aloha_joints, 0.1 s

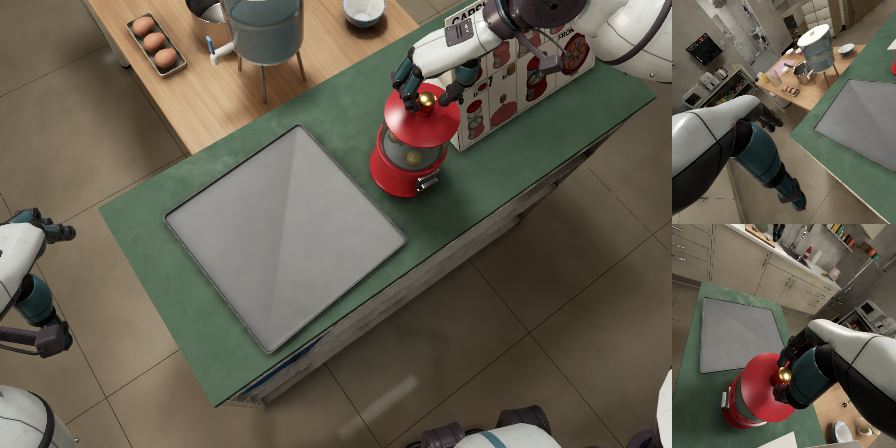R joints 135 25 -83 92 108 -66 -12, 722 119 257, 1 0 -100, 18 98 0, 31, tips 21 32 153, 33 84 154, 9 84 154. L joints 29 76 56 102 82 -105 0, 492 696 326, 0 0 -100, -100 0 0, 119, tips 21 14 152, 30 -130 154, 6 -130 154. Torso joints 334. Camera 271 401 962, 34 -10 -93, -21 -98 3
[0.508, 1.328, 0.977, 1.776, 1.437, -1.838, 0.003, 1.00, 0.021, 0.014, 0.152, 0.030, -0.130, 0.154, 0.006, -0.130, 0.154, 2.360, 0.441, -1.445, 1.599, 1.888, -1.144, -0.216, 0.26, 0.021, 0.032, 0.153, 0.033, 0.084, 0.154, 0.009, 0.084, 0.154, 0.334]

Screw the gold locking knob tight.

[0.511, 1.331, 0.979, 1.775, 1.439, -1.840, 0.003, 1.00, 0.021, 0.014, 0.152, 0.030, -0.130, 0.154, 0.006, -0.130, 0.154, 2.299, 0.384, -1.364, 1.473, 2.035, -1.296, -0.585, 0.26, 0.021, 0.032, 0.153, 0.033, 0.084, 0.154, 0.009, 0.084, 0.154, 0.332]
